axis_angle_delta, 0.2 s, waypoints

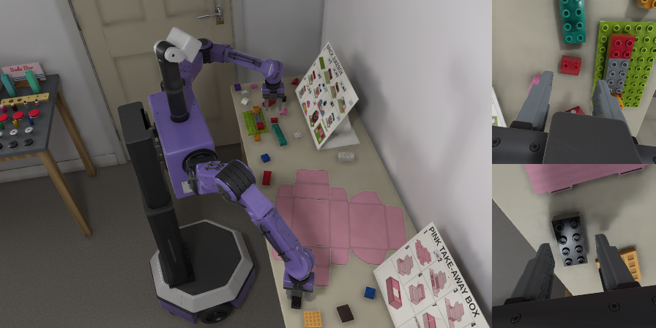R 257 -610 44, 0 0 -100, 88 -47 0, 48. L 492 244 97, 0 0 -100, -95 31 0, 48. Base. Camera -57 -1244 1479, 17 65 -74, 95 -31 -5

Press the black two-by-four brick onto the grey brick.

right position: -0.2 0.2 -0.7
left position: 0.0 0.0 0.0
